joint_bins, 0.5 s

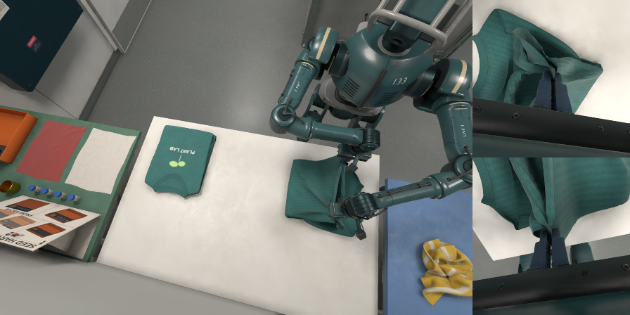R joints 86 8 -93 110 -95 91 90, 320 35 948, 1 -5 -100, 21 -98 5, 5. L joints 93 17 -100 72 94 -76 -105, 558 59 953, 7 -7 -99, 35 -93 9, 3. Torso joints 414. Base. Camera 784 -199 1886, -30 -19 -93, -40 92 -6

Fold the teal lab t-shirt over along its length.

144 159 146 150 150 142 119 9 139 109 137 117 126 121 125 0 128 128 128 128
